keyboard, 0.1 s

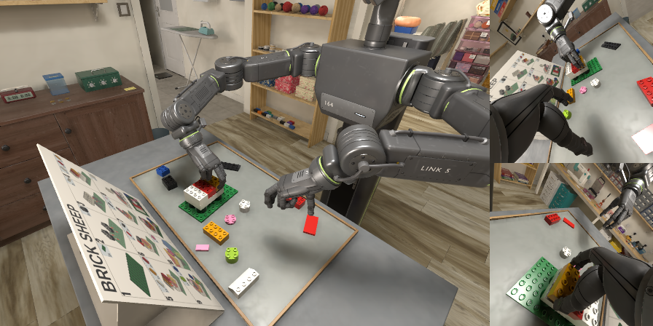R -92 460 550, -1 100 0, 79 1 -61, 59, tips 13 4 105, 20 75 105, 5 75 105, -8 36 47, -18 35 43. L 105 398 384, 0 100 0, 95 0 -31, 76, tips 13 5 104, 20 -83 106, 6 -84 105, -9 -33 55, -18 -33 50. Base. Camera 535, 1 59 81, 100 -1 0

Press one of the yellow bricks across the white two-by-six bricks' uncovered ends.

R> f1 s1 x14
